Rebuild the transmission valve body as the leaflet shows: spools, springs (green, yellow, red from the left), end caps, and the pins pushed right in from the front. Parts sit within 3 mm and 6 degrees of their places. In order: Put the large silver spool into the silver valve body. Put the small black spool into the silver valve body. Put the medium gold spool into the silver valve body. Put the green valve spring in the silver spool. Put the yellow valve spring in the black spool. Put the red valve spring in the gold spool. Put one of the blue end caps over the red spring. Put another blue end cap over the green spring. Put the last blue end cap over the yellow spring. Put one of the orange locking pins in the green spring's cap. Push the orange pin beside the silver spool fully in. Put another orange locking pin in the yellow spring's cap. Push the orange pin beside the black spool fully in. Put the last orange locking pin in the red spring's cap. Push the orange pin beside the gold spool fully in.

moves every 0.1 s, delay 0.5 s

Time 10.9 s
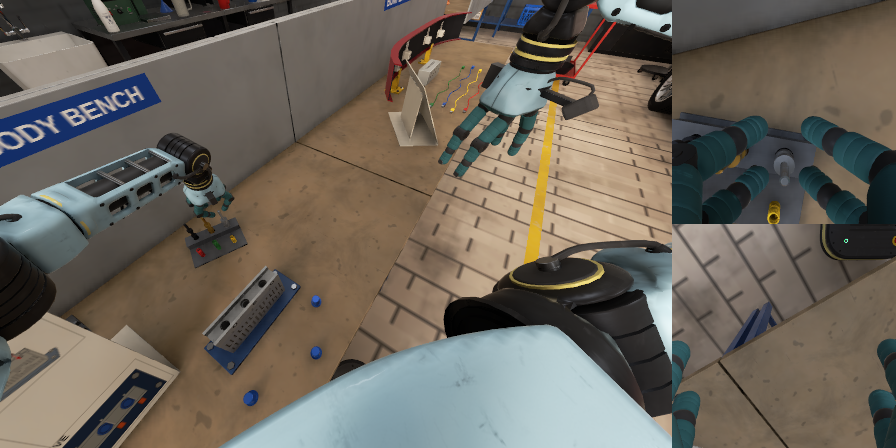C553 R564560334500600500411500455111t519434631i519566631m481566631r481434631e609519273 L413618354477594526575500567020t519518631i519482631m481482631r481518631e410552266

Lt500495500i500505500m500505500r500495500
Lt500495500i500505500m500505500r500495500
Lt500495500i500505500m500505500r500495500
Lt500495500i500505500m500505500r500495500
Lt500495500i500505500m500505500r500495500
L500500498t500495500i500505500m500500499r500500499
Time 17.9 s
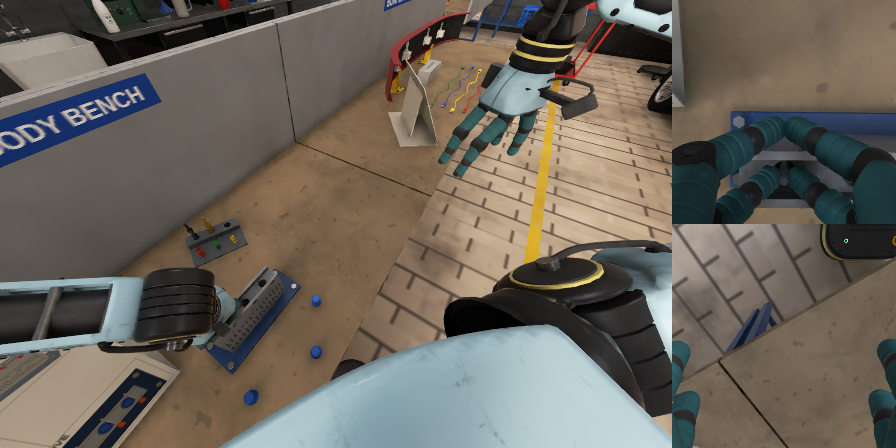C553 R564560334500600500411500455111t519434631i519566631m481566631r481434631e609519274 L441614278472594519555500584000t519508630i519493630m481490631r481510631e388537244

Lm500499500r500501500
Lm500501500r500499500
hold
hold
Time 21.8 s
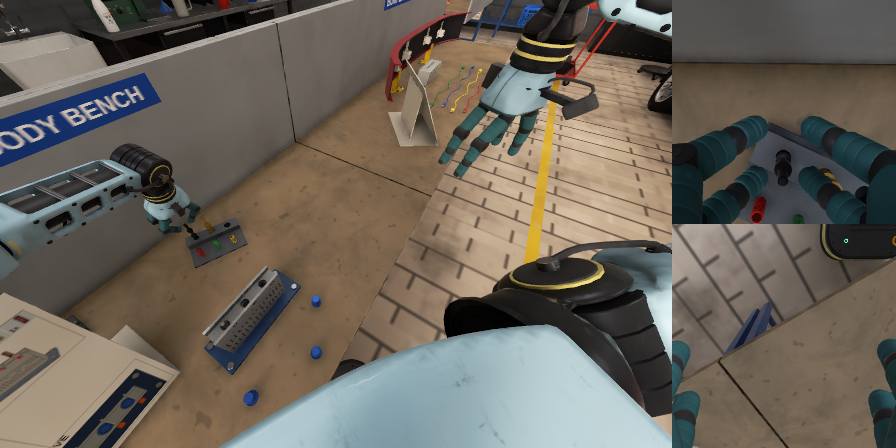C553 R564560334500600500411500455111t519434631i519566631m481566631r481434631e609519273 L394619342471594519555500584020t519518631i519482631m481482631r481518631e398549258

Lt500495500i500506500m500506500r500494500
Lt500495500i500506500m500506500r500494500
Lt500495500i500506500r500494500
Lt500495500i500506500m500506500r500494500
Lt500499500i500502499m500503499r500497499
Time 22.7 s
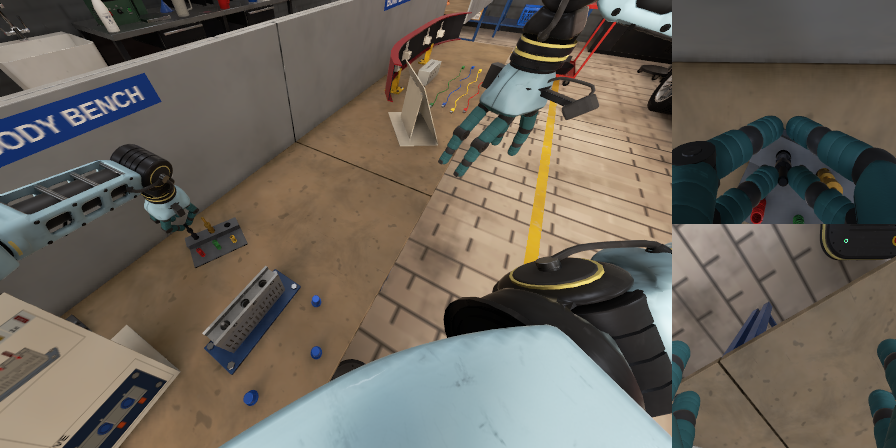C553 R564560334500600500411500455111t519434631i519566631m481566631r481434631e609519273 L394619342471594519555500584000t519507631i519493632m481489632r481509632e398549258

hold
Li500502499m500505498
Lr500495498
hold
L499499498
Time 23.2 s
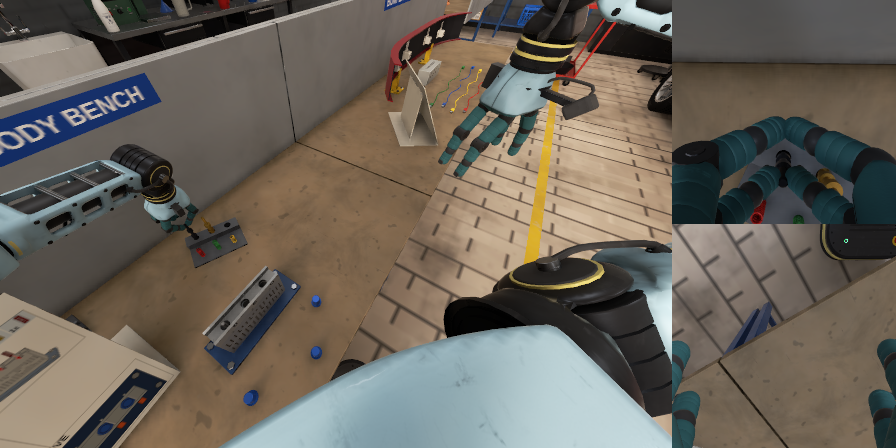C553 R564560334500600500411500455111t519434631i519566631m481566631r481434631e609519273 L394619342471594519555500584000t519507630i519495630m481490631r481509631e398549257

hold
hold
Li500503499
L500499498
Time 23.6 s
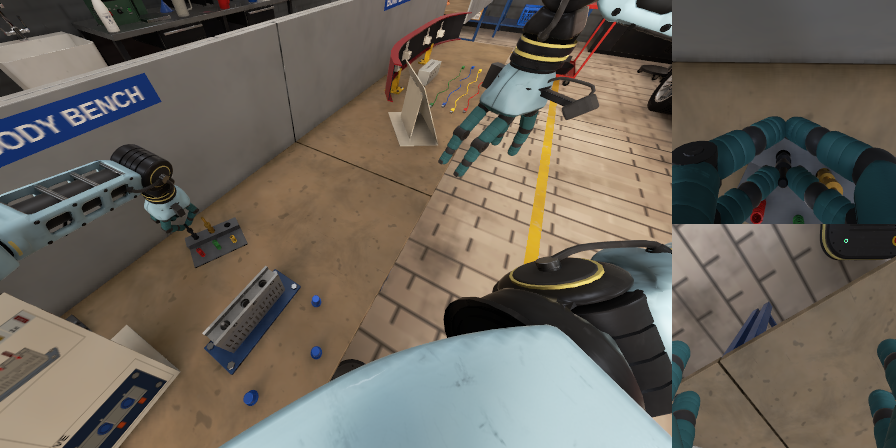C553 R564560334500600500411500455111t519434631i519566631m481566631r481434631e609519273 L394619342471594519555500584000t519508630i519494630m481490631r481509631e398549257

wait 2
L500488499
L500475499
L500459499
L500447498e500473496
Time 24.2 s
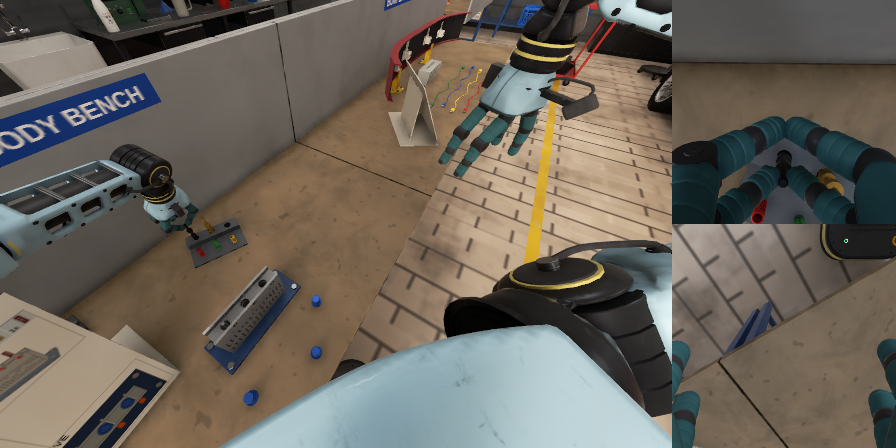C553 R564560334500600500411500455111t519434631i519566631m481566631r481434631e609519273 L393619342471594519555500584000t519508630i519494630m481490631r481509631e398549257

L502439496e500471494
L507437491500500499500e499470492
L519451479
L533468466
L543485455
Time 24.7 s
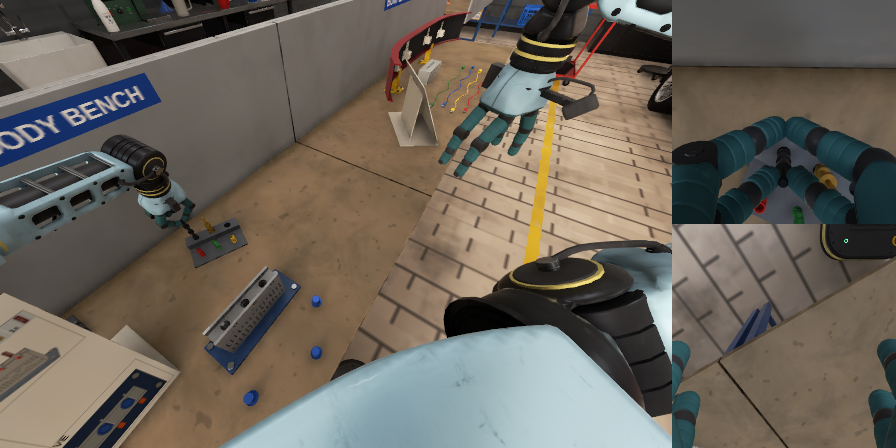C553 R564560334500600500411500455111t519434631i519566631m481566631r481434631e609519273 L394610342471594519555500584000t519508630i519494630m481490631r481509631e397544256

L548494450
L550499449
L550500449
L551500449
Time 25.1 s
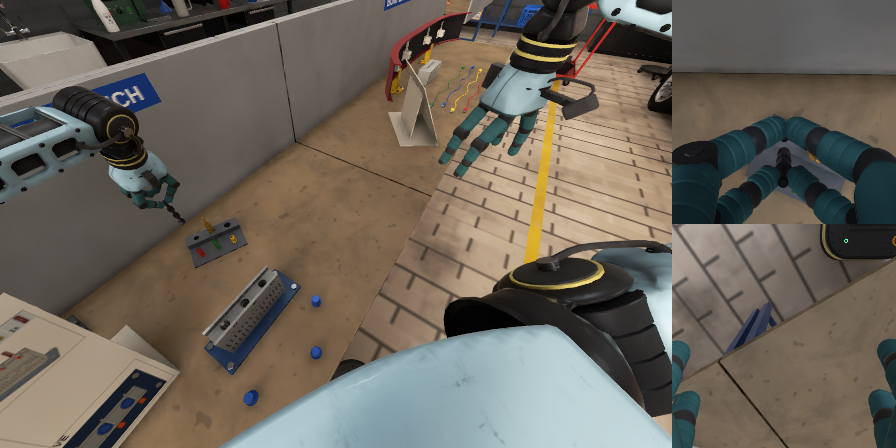C553 R564560334500600500411500455111t519434631i519566631m481566631r481434631e609519273 L397591338471594519555499584000t519508630i519494630m481490631r481509631e395534251

L550500448e500489494
L551501448
L550501448
L550501449
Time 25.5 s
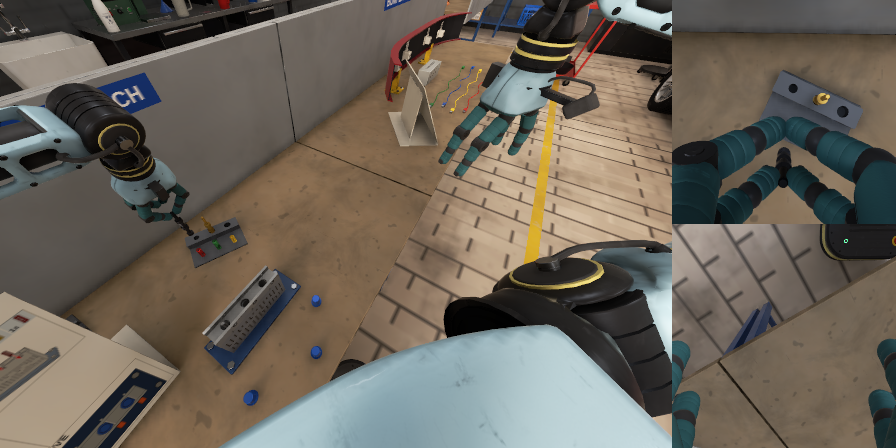C553 R564560334500600499411500455111t519434631i519566631m481566631r481434631e609519274 L413588322471594520555499583000t519508630i519494630m481490631r481509631e391530245

L547501452
L538507461
L526513472
L514512484
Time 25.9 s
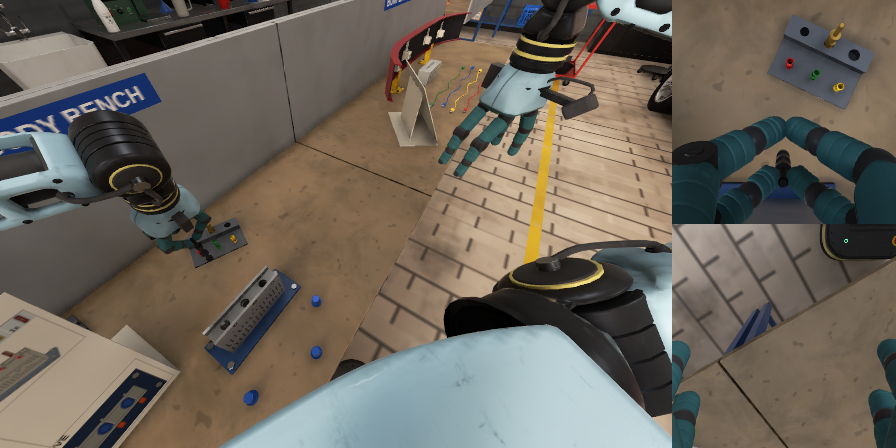C553 R564560334500600499411500455111t519434631i519566631m481566631r481434631e609519274 L432589304471594520555499584000t519508630i519494630m481490631r481509631e391527243

L506508492
hold
hold
hold
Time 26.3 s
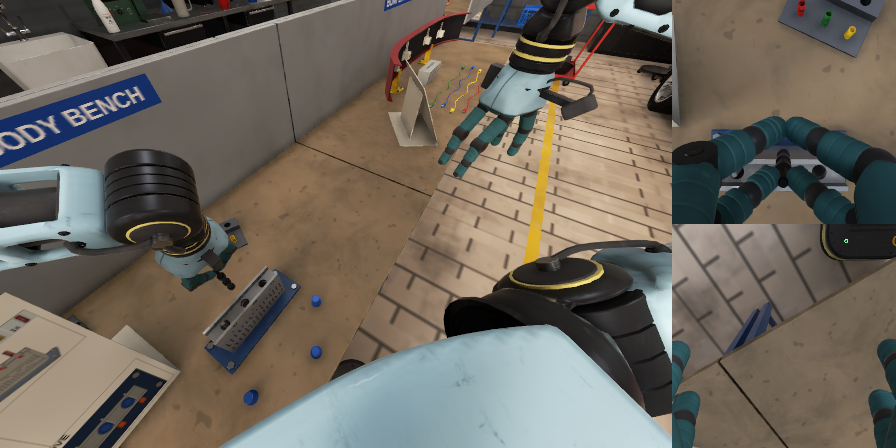C553 R564560334500600500411500455111t519434631i519566631m481566631r481434631e609519274 L445590291471594520555499584000t519508630i519494630m481490631r481509631e394525246

hold
hold
hold
L499506498
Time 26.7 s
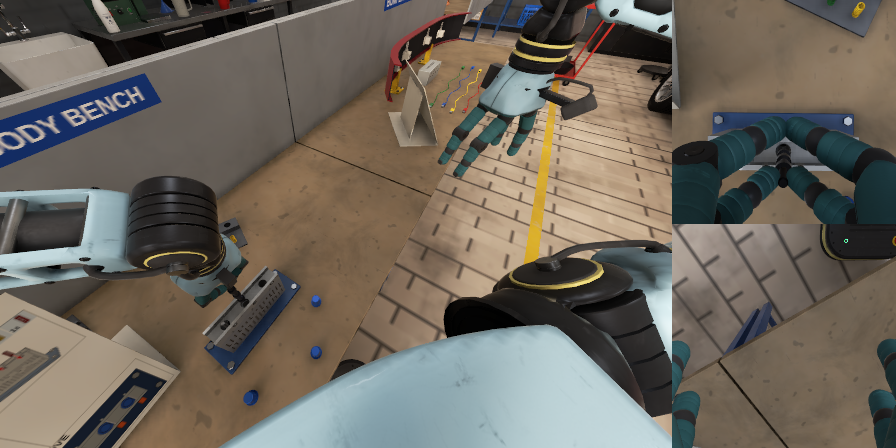C553 R564560334500600500411500455111t519434631i519566631m481566631r481434631e609519274 L447592289471594519555500584000t519508630i519494630m481490631r481509631e395526247

L499512498
L500515498
L500515499e502503504
L500518499
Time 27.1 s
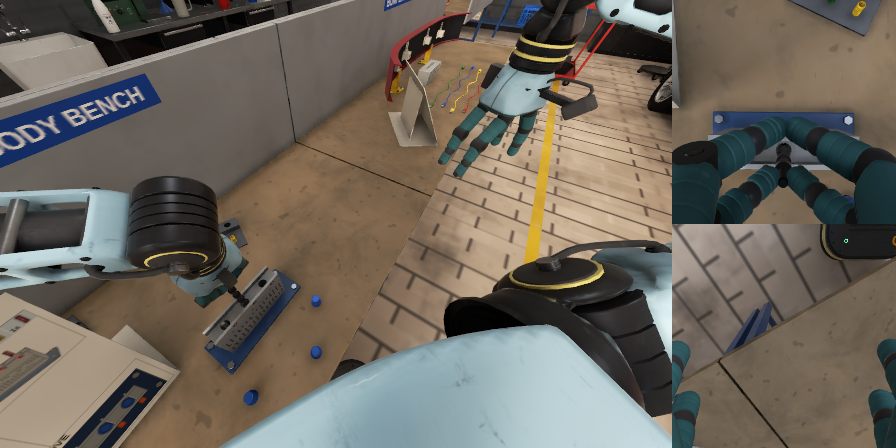C553 R564560334500600500411500455111t519434631i519566631m481566631r481434631e609519274 L447592289471594519555500584000t519508630i519494630m481490631r481509631e395526247

L499522499
L500528498
L499532499
L499533499
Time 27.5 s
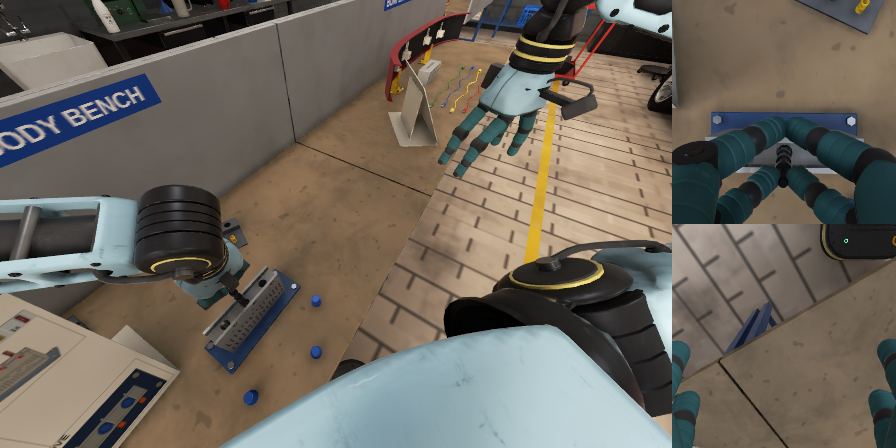C553 R564560334500600500411500455111t519434631i519566631m481566631r481434631e609519274 L447596289471594519555500584000t519508630i519494630m481490631r481509631e395528248

L500530499
L500520498
hold
hold
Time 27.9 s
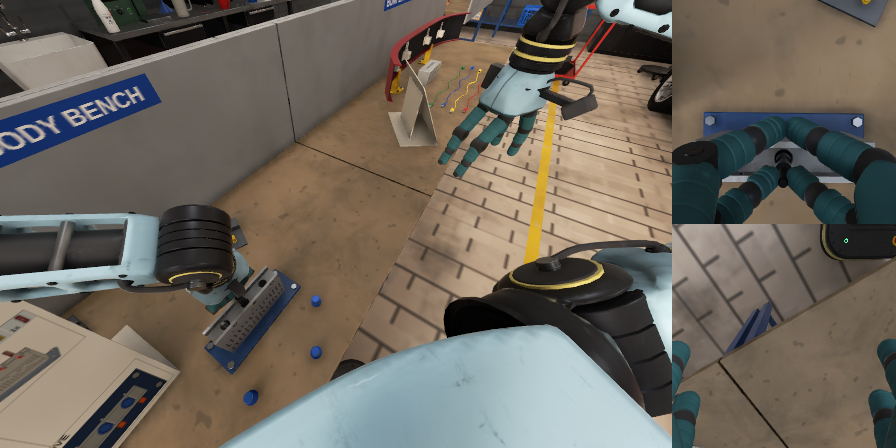C553 R564560334500600500411500455111t519434631i519566631m481566631r481434631e609519274 L447606289471594519555500584000t519508630i519494630m481490631r481509631e395531251

hold
hold
Lt500499500i500502499m500504498r500496498
Lt500504500i500496500m500499499r500501499
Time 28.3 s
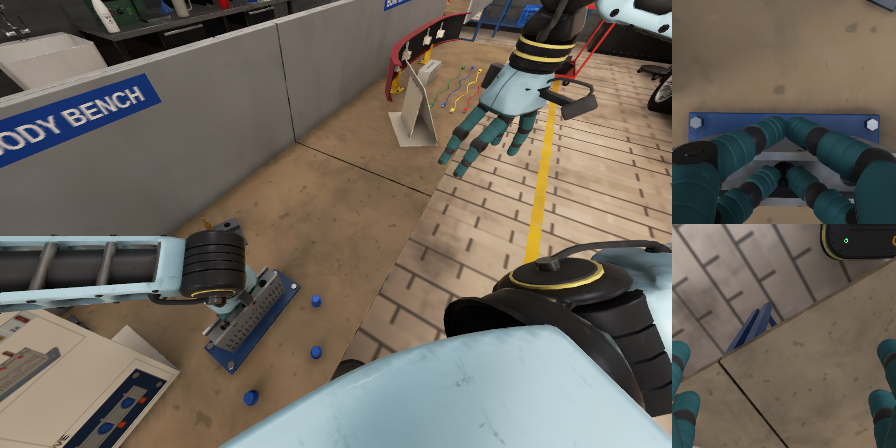C553 R564560334500600500411500455111t519434631i519566631m481566631r481434631e609519274 L447613289471594519555500584000t519508630i519494630m481490631r481509631e396535253

Lt500509501i500490501m500494500r500507500
Lt500510501i500488501m500492500r500508500
Lr500508500
Li500495500r500504500
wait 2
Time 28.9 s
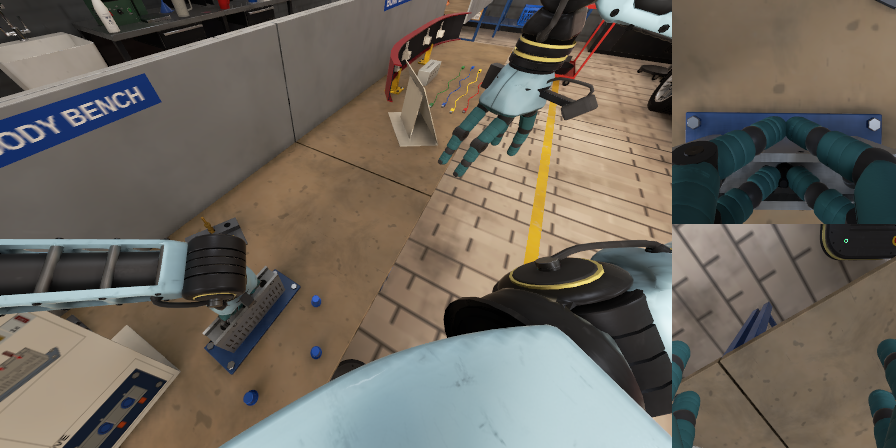C553 R564560334500600500411500455111t519434631i519566631m481566631r481434631e609519274 L447614289471594519555500584000t519509630i519493630m481489631r481510631e396535253

hold
hold
L499487499
L498476502
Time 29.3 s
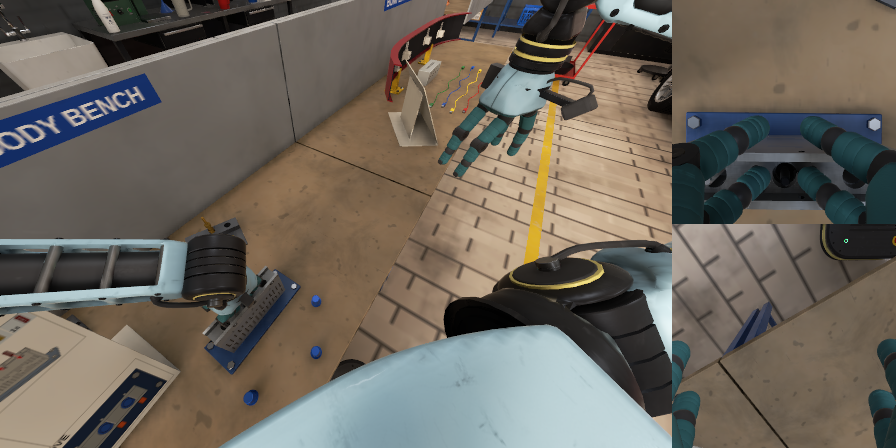C553 R564560334500600500411500455111t519434631i519566631m481566631r481434631e609519274 L447614289471594519555500584020t519518631i519482631m481482631r481518631e396535253

L489472514
L479476527
L468485540
L462492547e495501494
L460497550e498503499
L460499552
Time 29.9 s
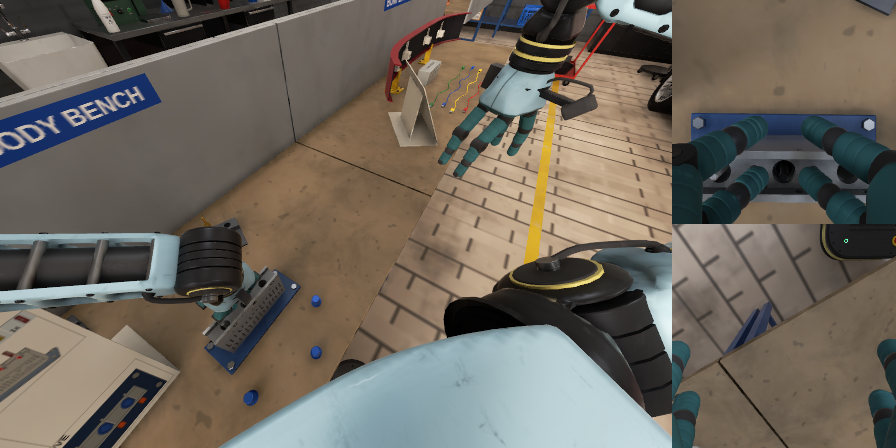C553 R564560334500600500411500455111t519434631i519566631m481566631r481434631e609519274 L446608290472594519555500584020t519518631i519482631m481482631r481518631e395533251

L460499552
L459500552
L459500551
L459500551
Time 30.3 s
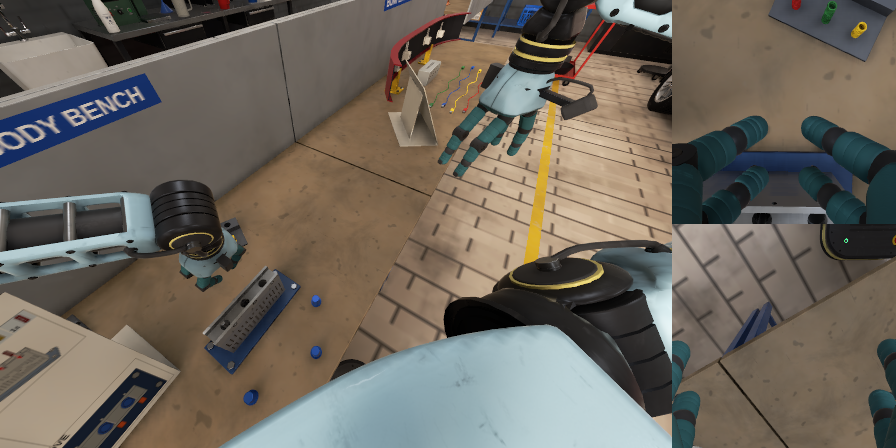C553 R564560334500600500411500455111t519434631i519566631m481566631r481434631e609519274 L435604305472594518555500584020t519518631i519482631m481482631r481518631e393532249

L459500551
L460500551
L463506548
L468514542
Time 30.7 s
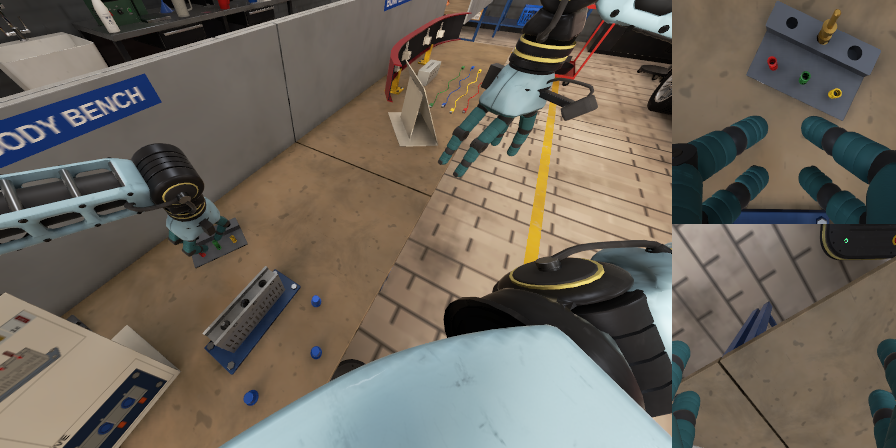C553 R564561334500600500411500455111t519434631i519566631m481566631r481434631e609519273 L422604323472594517555501584020t519518631i519482631m481482631r481518631e395536252

L478522528
L488526514
L495520504
hold
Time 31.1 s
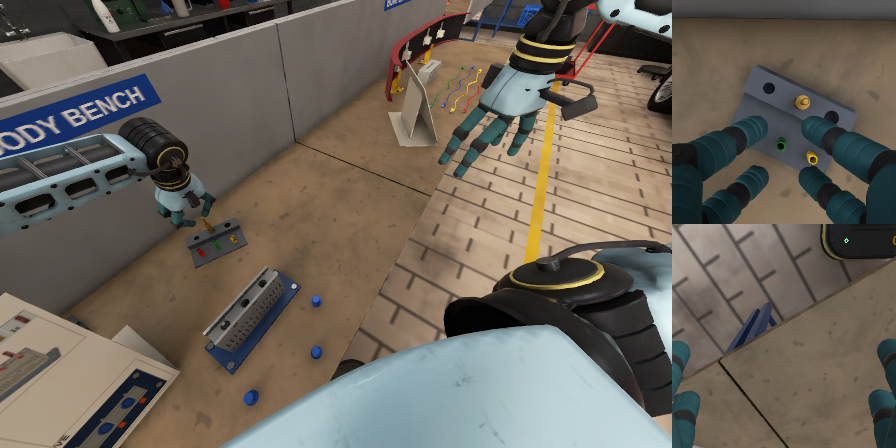C553 R564561334500600500411500455111t519434631i519566631m481566631r481434631e609519273 L409605340472595517555501584020t519518631i519482631m481482631r481518631e401540258

hold
hold
hold
L500506498
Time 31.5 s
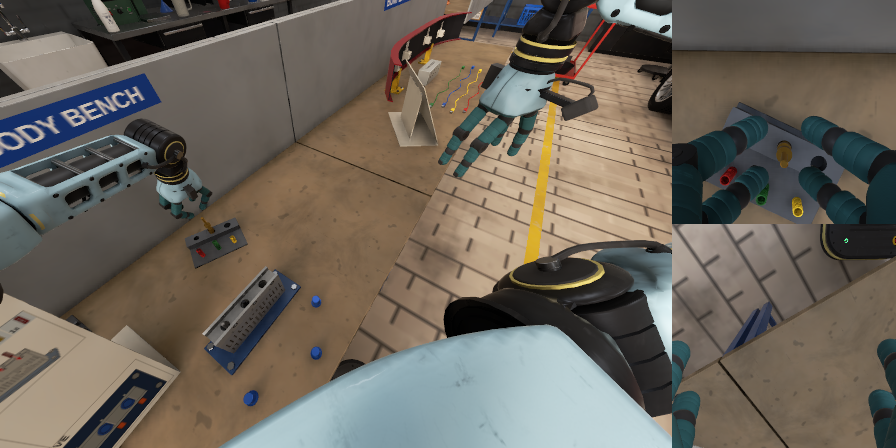C553 R564561334500600500411500455111t519434631i519566631m481566631r481434631e609519273 L403612347472594518555500584020t519518631i519482631m481482631r481518631e405547263

L500512498
L500515498
L500513499
L500509499
hold
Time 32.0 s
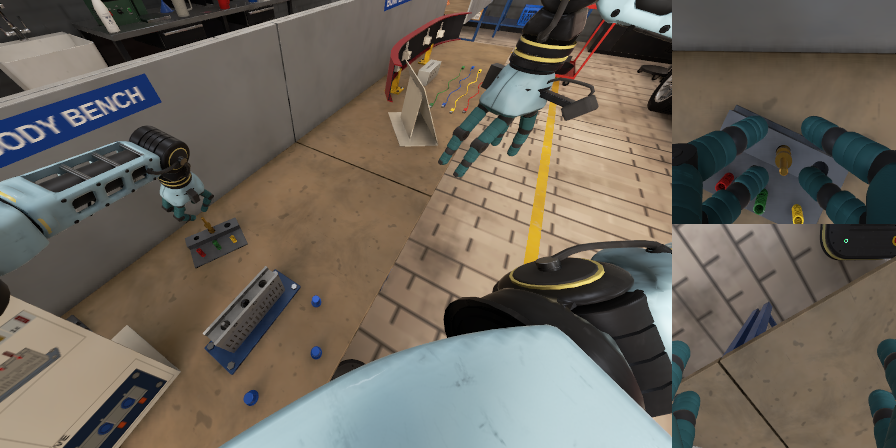C553 R564561334500600500410500455111t519434631i519566631m481566631r481434631e609519273 L403613348472594519555500584020t519518631i519482631m481482631r481518631e405547263

hold
hold
L500499498t500494500i500505500m500505500r500495500
hold
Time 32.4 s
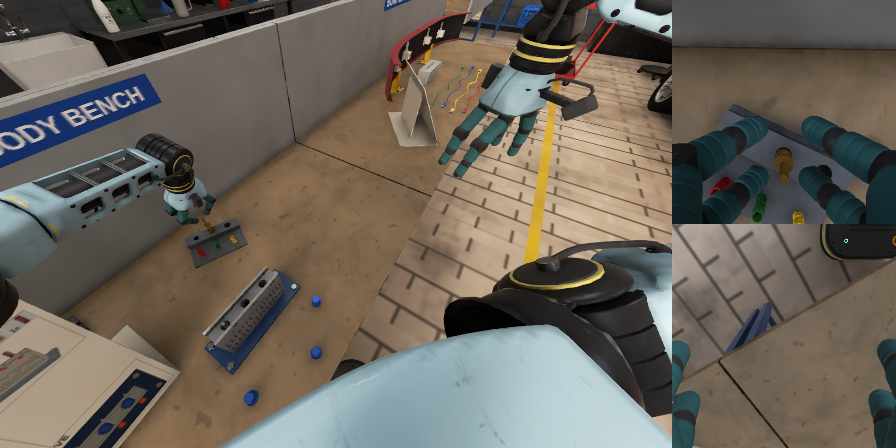C553 R564561334500600500411500455111t519434631i519566631m481566631r481434631e609519273 L403618348472594519555500584020t519518631i519482631m481482631r481518631e406550263

L500499498t500494500i500505500
Lt500494500i500505500m500505500r500495500
Lt500494500i500505500m500505500r500495500
Lt500494500i500505500m500505500
Lt500495500i500505500m500505500r500495500
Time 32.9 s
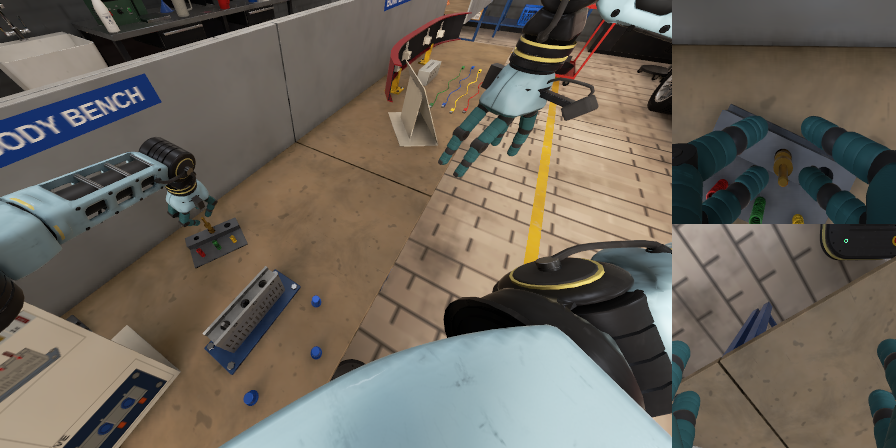C553 R564561334500600500411500455111t519434631i519566631m481566631r481434631e609519273 L403619348472594519555500584016t519516632i519484631m481484631r481516631e406550263

Li500505500m500500499r500500499
Lt500497498i500504498m500504498r500496498
Lt500494497i500508496m500509496r500491496
Lt500497498i500504497m500506498r500494498
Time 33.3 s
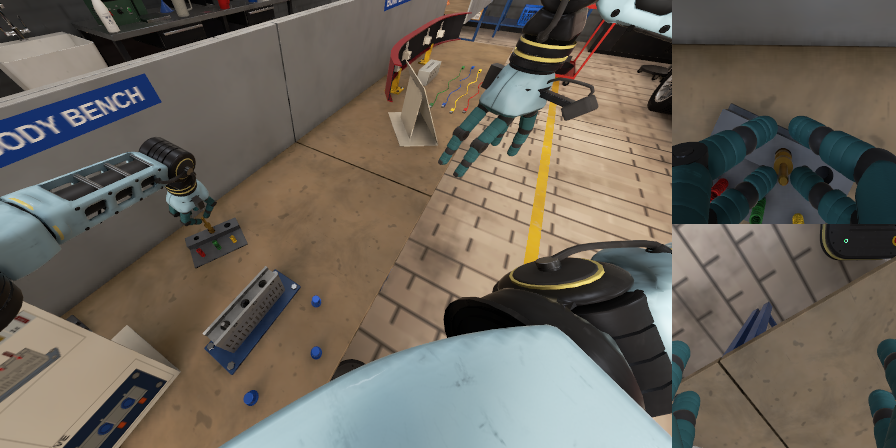C553 R564561334500600500411500455111t519434631i519566631m481566631r481434631e609519273 L403619348472594519555500584003t519508632i519490631m481489631r481511631e406550263

hold
hold
L500489498
L500477498r500495498
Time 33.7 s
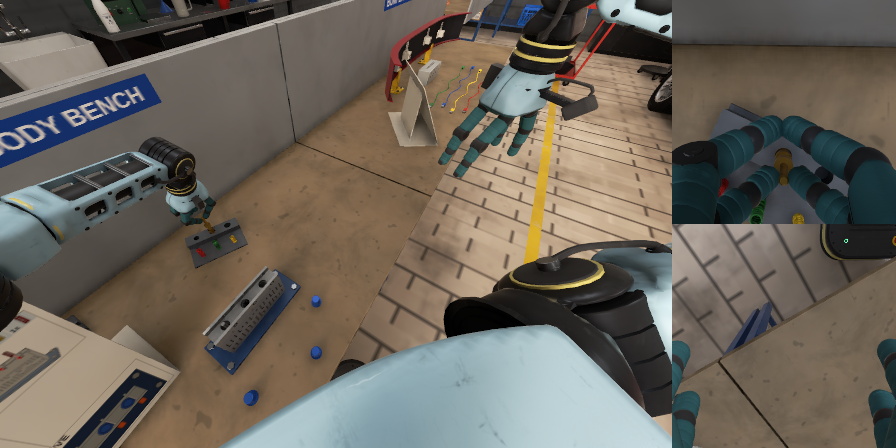C553 R564561334500600500411500455111t519434631i519566631m481566631r481434631e609519273 L403619348472594519555500584000t519505631i519493631m481490631r481510631e406550263

L500461498
L500451498500501500500t500498499
L501441497
L504439494i500503499
L516449483e496470490
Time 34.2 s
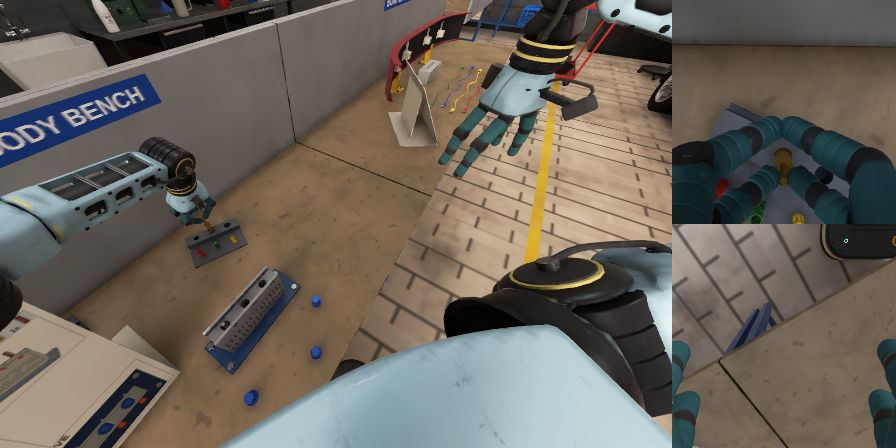C553 R564561334500600500411500455111t519434631i519566631m481566631r481434631e609519273 L403617348472594519555500584000t519505631i519492631m481490631r481510631e405548263

L530464471t500498499
L541481460
L546492454
L548498452
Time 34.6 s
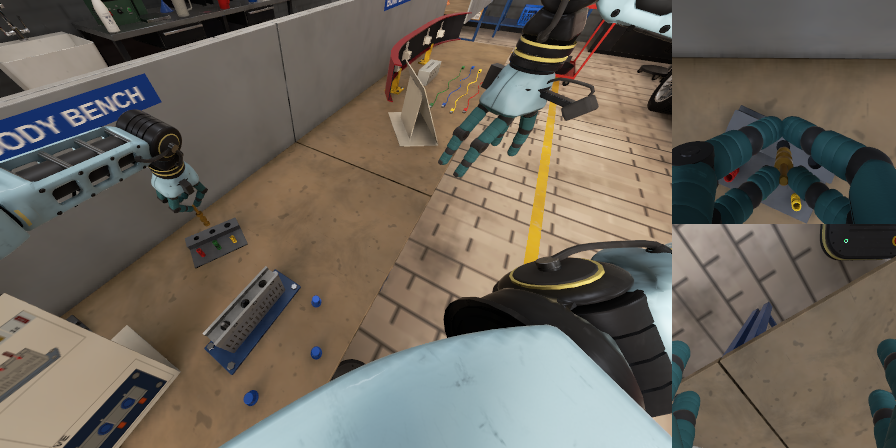C553 R564561334500600500411500455111t519434631i519566631m481566631r481434631e609519273 L403601347472594519555500583000t519505631i519492631m481490631r481510631e404540261

L549500452
L550500452
L550500452
L550500451
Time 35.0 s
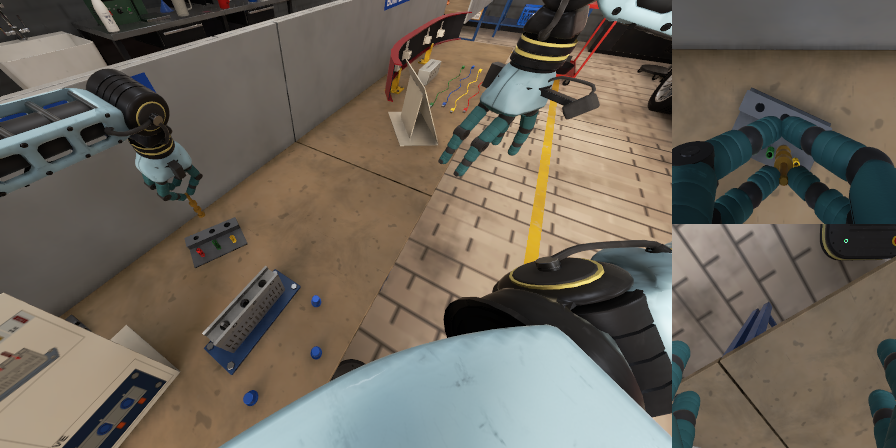C553 R564560334500600500410500455111t519434631i519566631m481566631r481434631e609519273 L413589338471594520556499583000t519505631i519492631m481490631r481510631e400531255

L549501451
L549501452e511489505
L546502455
L537507464
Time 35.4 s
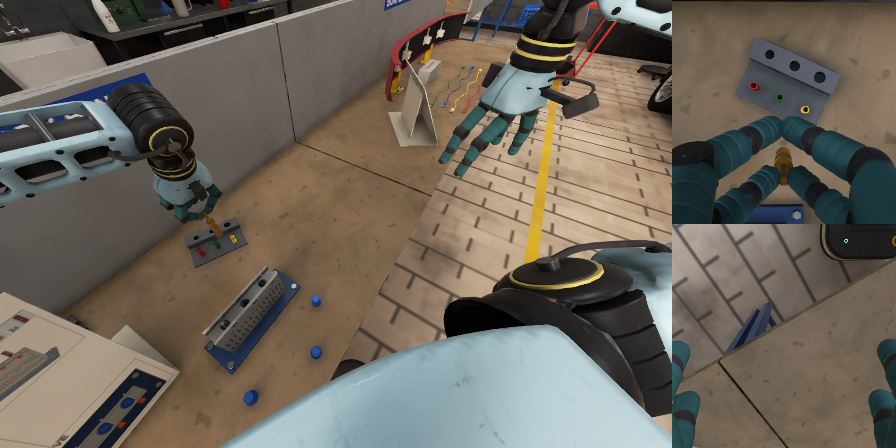C553 R564560334500600499410500455111t519434631i519566631m481566631r481434631e609519274 L430588323471594520556499583000t519505631i519492631m481490631r481510631e398527252

L525513475
L513512486
L505507493
hold
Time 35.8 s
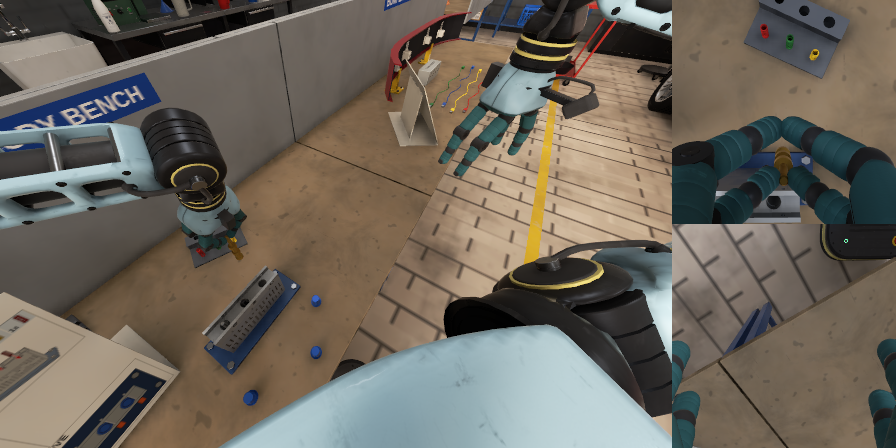C553 R564560334500600499411500455111t519434631i519566631m481566631r481434631e609519274 L446588307471594520556499583000t519505631i519492631m481490631r481510631e401524253

hold
hold
hold
hold
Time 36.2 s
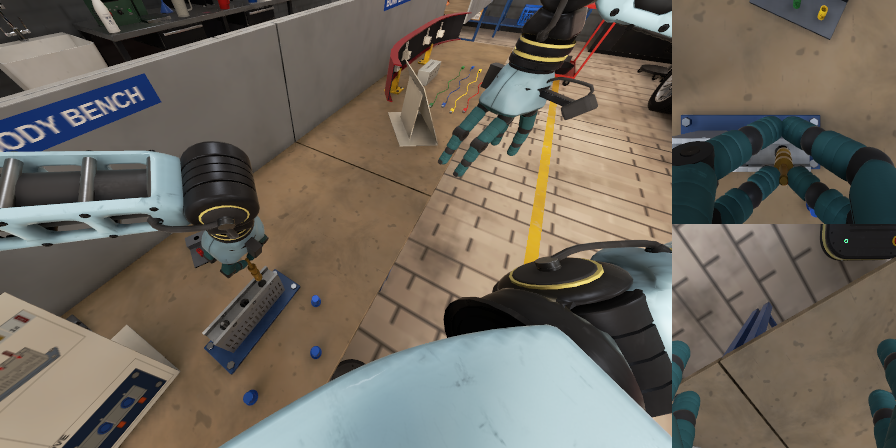C553 R564560334500600500411500455111t519434631i519566631m481566631r481434631e608519274 L454592300471594519556500583000t519505631i519492631m481490631r481510631e403524255

hold
hold
L499506498500499500500
L499512498
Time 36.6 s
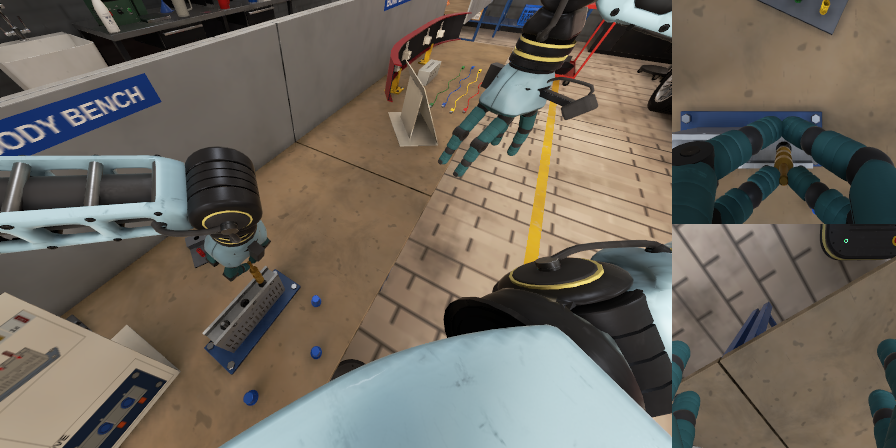C553 R564560334500600500411500455111t519434631i519566631m481566631r481434631e609519274 L455592299471594519556500583000t519505631i519492631m481490631r481510631e404524255

L500516498
L500516499
L500519499
L499522499
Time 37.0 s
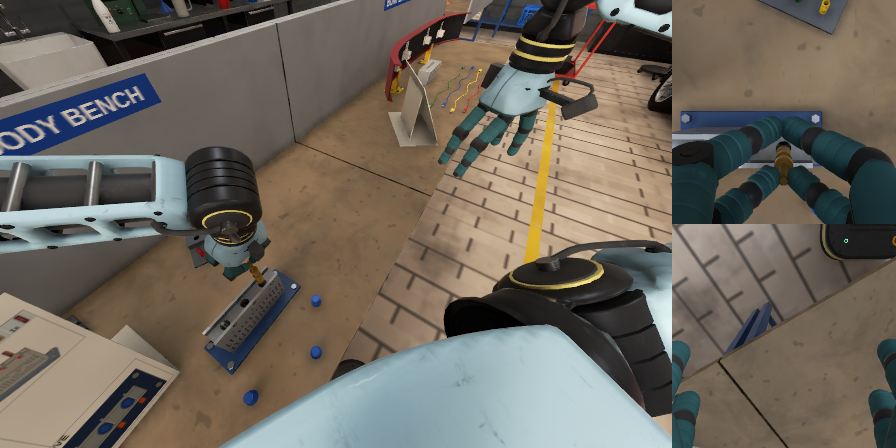C553 R564560334500600500411500455111t519434631i519566631m481566631r481434631e609519274 L455592299472594519556500583000t519505631i519492631m481490631r481510631e404524255

L499528498
L499532498
L500532499
L500529499
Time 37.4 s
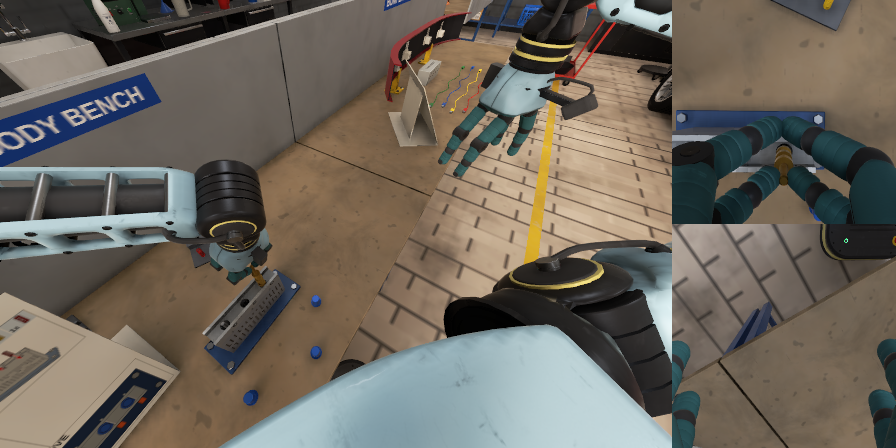C553 R564560334500600500411500455111t519434631i519566631m481566631r481434631e609519274 L455598299471594519555500584000t519505631i519492631m481490631r481510631e404527257

L500520499
hold
hold
hold
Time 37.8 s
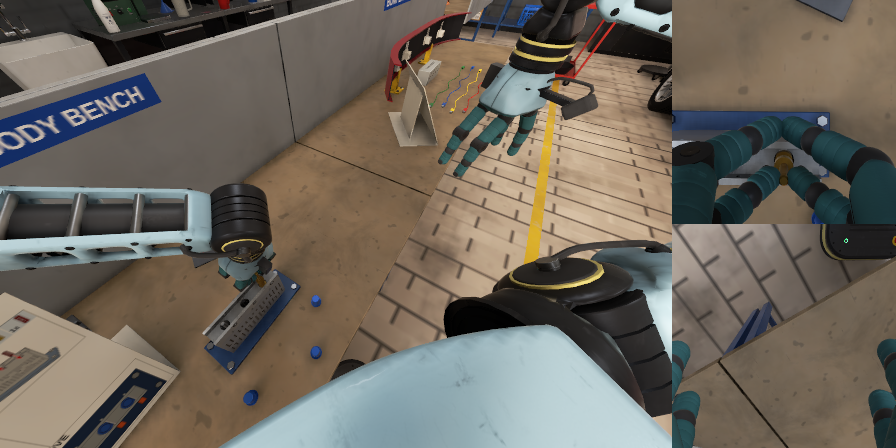C553 R564560334500600500411500455111t519434631i519566631m481566631r481434631e609519274 L455609299471594518555500584000t519505631i519492631m481490631r481510631e405532259

hold
Lm500505498
Lt500502500i500500499m500502499r500498499
Lt500509500i500494500m500496500r500504500
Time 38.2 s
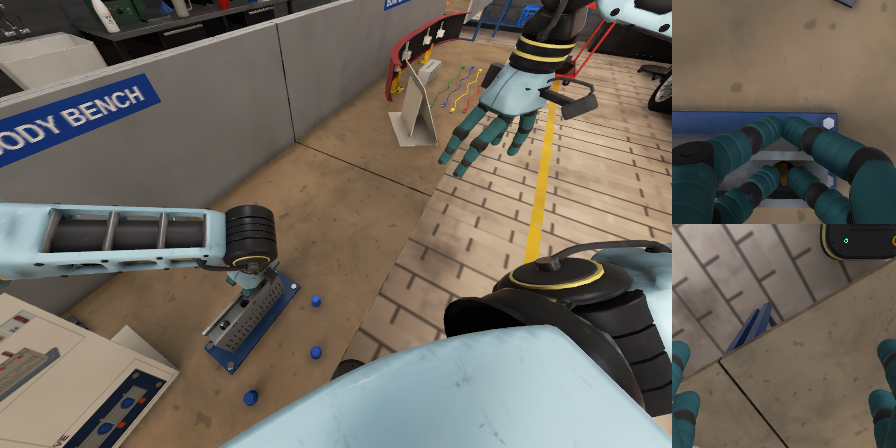C553 R564560334500600500411500455111t519434631i519566631m481566631r481434631e609519274 L455614299471594519555500584000t519505631i519492631m481490631r481510631e405534261

Lt500512500i500490500m500492500r500508500
Lm500492500r500508500
hold
Lr500503500
Lr500501500
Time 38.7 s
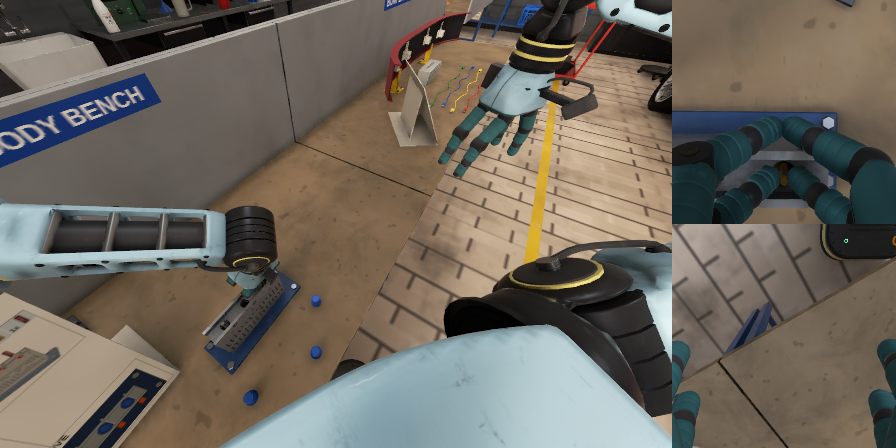C553 R564560334500600500411500455111t519434631i519566631m481566631r481434631e609519274 L455614299471594519555500584000t519508631i519491630m481490631r481511631e405534261

hold
hold
L499488498t500503500i500497500m500497500r500502500
L497478500
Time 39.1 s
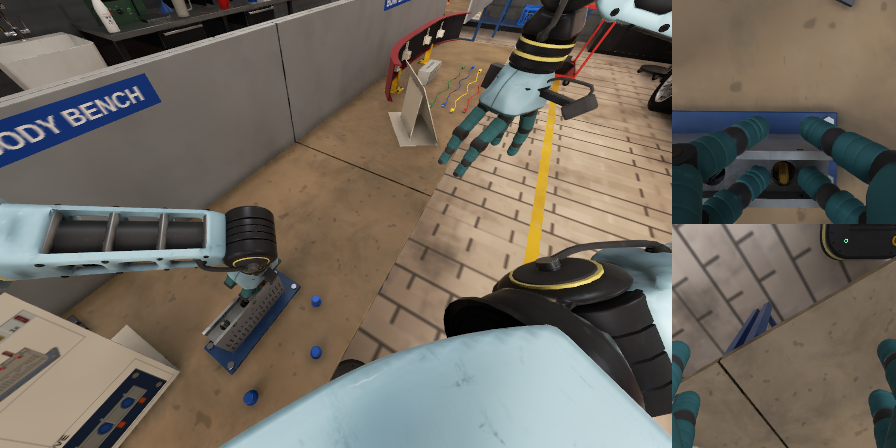C553 R564560334500600500411500455111t519434631i519566631m481566631r481434631e609519274 L455614299471594519555500584019t519517631i519482631m481482631r481518631e405534261

L487472508500500499500m500498500r500502500
L475475519499500498500e487490486
L463484529498500497500
L455492535498500497500
L452498537498500497500
L451499538499500497500
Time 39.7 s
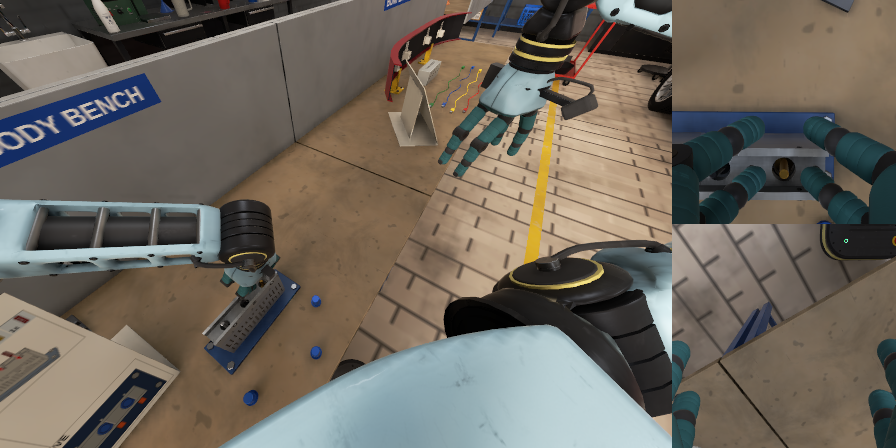C553 R564560334500600500411500455111t519434631i519566631m481566631r481434631e609519274 L454608300472594519555500584024t519520631i519480631m481480631r481520631e404532259

L451500538499500497500
L450500538499500497500
L450500538498500497500
L451502537498500497500
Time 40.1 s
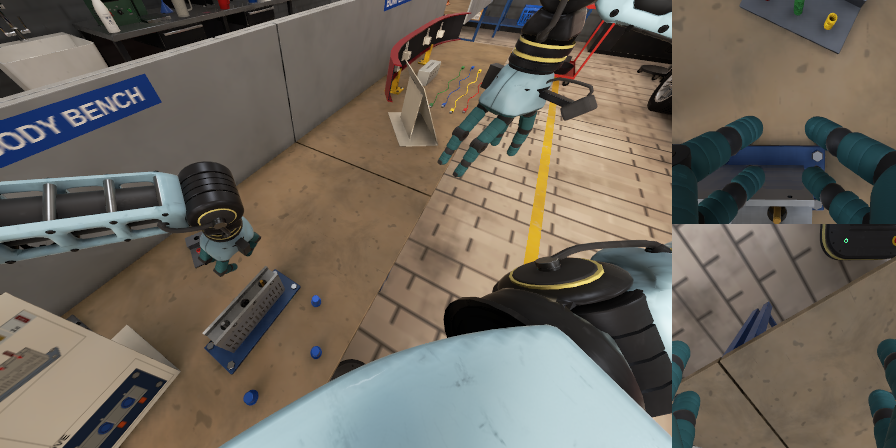C553 R564561334500600500411500455111t519434631i519566631m481566631r481434631e609519274 L441605311475596516555500584025t519520631i519479631m481480631r481520631e398532254

L456509534499500497500
L463518529500500498500
L476524518
L487526509501500500500
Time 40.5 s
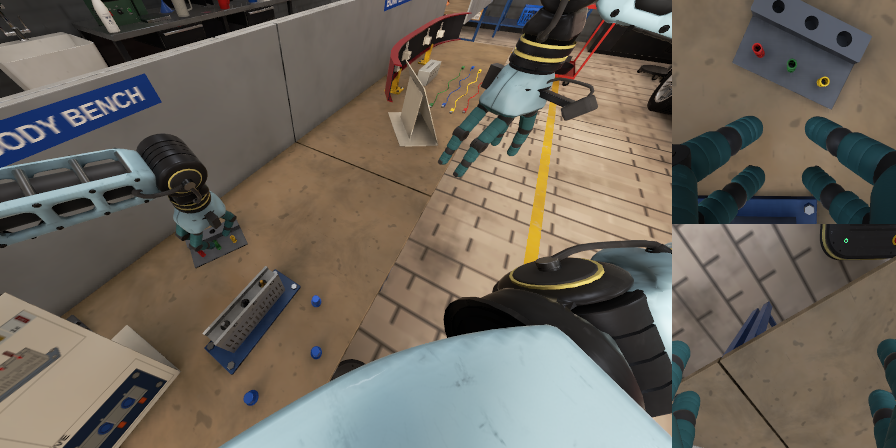C553 R564561334500600500411500455111t519434631i519566631m481566631r481434631e609519274 L424605324479597513555500584025t519520631i519479631m481480631r481520631e396536253

L496519502
hold
hold
hold
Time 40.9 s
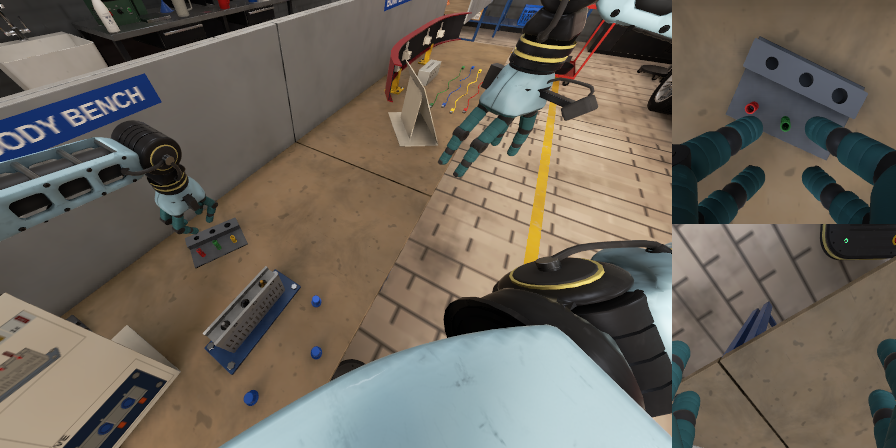C553 R564561334500600500411500455111t519434631i519566631m481566631r481434631e609519273 L411610335483598511555500584025t519520631i519479631m481480631r481520631e398542256

hold
L500513498
L500525498
L500535498
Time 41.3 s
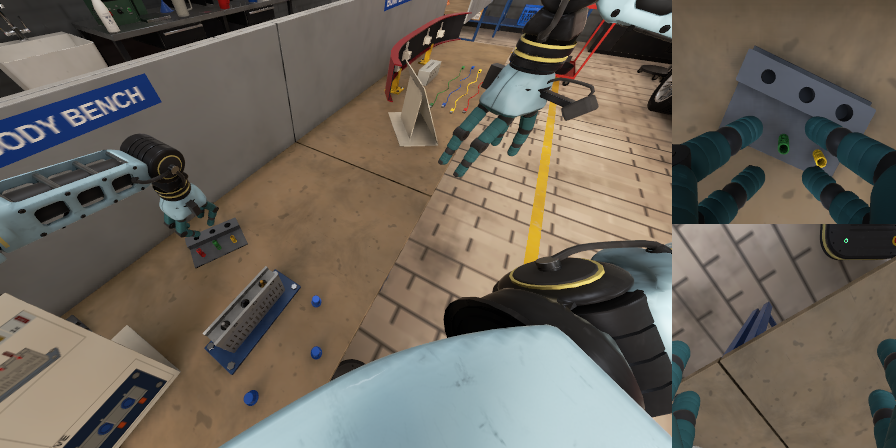C553 R564561334500600500411500455111t519434631i519566631m481566631r481434631e609519273 L410614336482598511555500584025t519520631i519479631m481480631r481520631e398544257

L499535499
L499531499
L500524499
L500514498
hold
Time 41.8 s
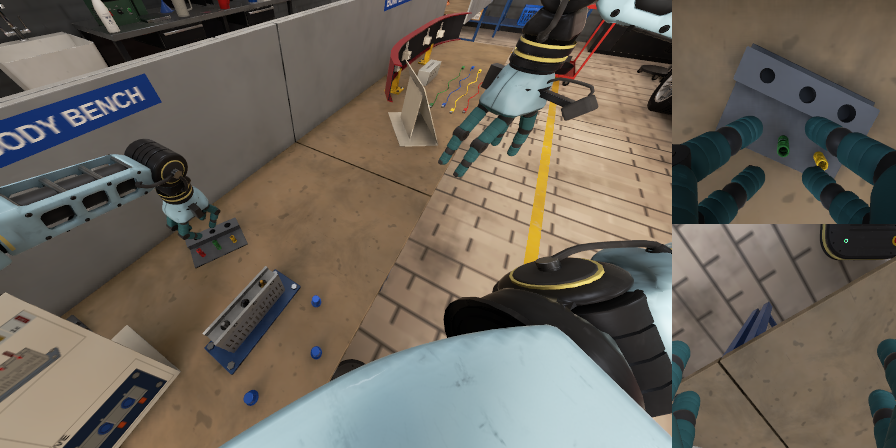C553 R564561334500600500411500455111t519434631i519566631m481566631r481434631e609519273 L410619336482598511555500584025t519520631i519479631m481480631r481520631e399548258

hold
hold
L499499499t500496500i500504500m500505500r500495500
hold
